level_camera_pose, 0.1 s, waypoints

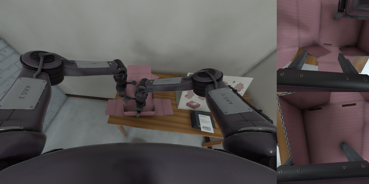R -4 693 313, -12 99 -4, 0 4 100, 99. L -112 621 402, 0 100 0, 0 0 -100, 83. Base. Head 0 55. Camera 711, 0 82 57, 100 0 0
R499673328488599496500504600099 L472655350500600500500500400083 B500500500 E500500

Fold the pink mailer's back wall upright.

R499676328488599494500506600100 L472656343500600496500496400082 E499500
